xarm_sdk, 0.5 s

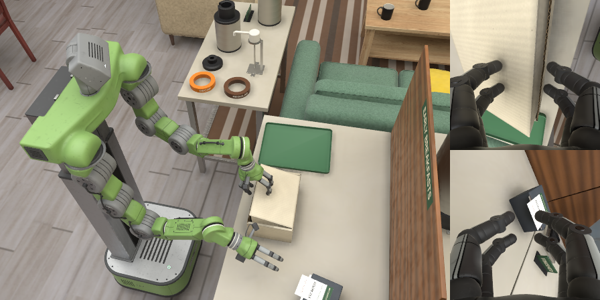R 706 -244 114, 90 -9 -43, 35 -45 82, 26, tips 19 -21 146, 18 21 147, -18 21 147, -18 -21 147. L 590 36 134, 28 0 -96, -96 -1 -28, 59, tips 18 36 146, 18 -39 146, -18 -39 146, -18 37 147. Base. Camera 771 -825 1477, -21 59 -78, 97 25 -7
right.set_servo_cartesian([705.6, -243.8, 114.2, 117.7, -21.5, 73.1])
right.set_gripper_position(177)
right.move_thumb(18.6, -20.9, 146.3)
right.move_index(18.4, 21.3, 146.9)
right.move_middle(-18.4, 21.2, 147.0)
right.move_ring(-18.4, -21.0, 146.7)
left.set_servo_cartesian([590.1, 35.8, 133.7, -163.8, -0.2, -89.6])
left.set_gripper_position(399)
left.move_thumb(18.5, 36.5, 146.3)
left.move_index(18.4, -38.7, 146.5)
left.move_middle(-18.4, -38.7, 146.4)
left.move_ring(-18.4, 36.7, 146.6)
base.move(0.0, 0.0, 0.0)

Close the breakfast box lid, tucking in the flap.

right.set_servo_cartesian([763.3, -279.5, 83.9, 118.4, 0.0, 77.6])
right.set_gripper_position(176)
right.move_thumb(18.6, -20.6, 147.1)
right.move_index(18.4, 21.4, 147.0)
right.move_middle(-18.4, 21.1, 147.1)
right.move_ring(-18.4, -21.3, 146.7)
left.set_servo_cartesian([582.4, 35.8, 95.8, -161.5, -0.2, -89.6])
left.set_gripper_position(438)
left.move_thumb(18.5, 39.3, 146.3)
left.move_index(18.4, -41.7, 146.5)
left.move_middle(-18.4, -41.7, 146.4)
left.move_ring(-18.4, 40.0, 146.5)
